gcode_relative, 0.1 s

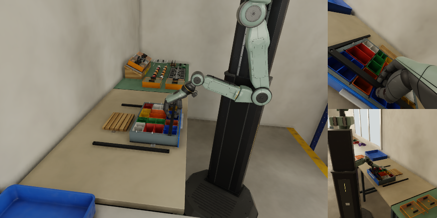R 244 -288 85, -2 -1 -100, 50 -86 0, 13, tips 20 38 149, 31 70 150, 8 70 150, -13 52 67. Base. Camera 1176 304 653, -74 -52 -43, -59 81 4

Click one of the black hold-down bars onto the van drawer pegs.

G91 G1 X0.0 Y0.0 Z0.0 A0.0 B0.0 C0.0 S15.0
M100 (thumb) -0.9 -16.2 4.1
M100 (index) 1.6 8.3 2.9
M100 (middle) 0.0 7.1 2.1
